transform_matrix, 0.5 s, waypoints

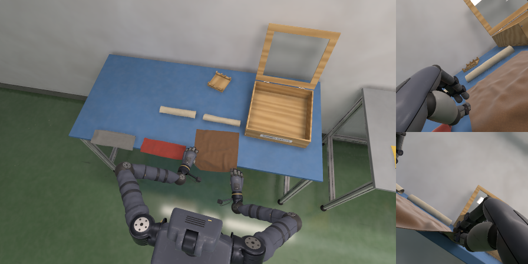R 525 -122 877, 85 17 -50, 49 10 86, 0, tips 15 41 125, 22 51 126, 4 48 126, -13 47 122, -27 48 109. L 581 118 914, 63 -12 -77, -77 9 -64, 5, tips 15 -37 123, 21 -57 125, 4 -59 125, -13 -59 122, -28 -61 109. Base. Camera 4 -65 2341, 45 12 -88, 20 -98 -4
right matrix: -0.200 0.491 0.848 0.525 0.980 0.104 0.171 -0.122 -0.004 0.865 -0.502 0.877; gripper: 0.000; thumb: 0.015 0.041 0.125; index: 0.022 0.051 0.126; middle: 0.004 0.048 0.126; ring: -0.013 0.047 0.122; little: -0.027 0.048 0.109
left matrix: -0.143 -0.766 0.627 0.581 -0.989 0.086 -0.120 0.118 0.038 -0.637 -0.770 0.914; gripper: 0.005; thumb: 0.015 -0.037 0.123; index: 0.021 -0.057 0.125; middle: 0.004 -0.059 0.125; ring: -0.013 -0.059 0.122; little: -0.028 -0.061 0.109
base: 0.000 0.000 0.000

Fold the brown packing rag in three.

right matrix: -0.201 0.491 0.848 0.524 0.980 0.104 0.171 -0.122 -0.004 0.865 -0.502 0.877; thumb: 0.017 0.060 0.118; index: 0.020 0.039 0.121; middle: 0.005 0.043 0.123; little: -0.027 0.049 0.109
left matrix: -0.150 -0.897 0.416 0.655 -0.988 0.121 -0.096 0.113 0.036 -0.425 -0.904 0.910; gripper: 0.008; thumb: 0.015 -0.035 0.124; index: 0.021 -0.059 0.125; middle: 0.004 -0.059 0.126
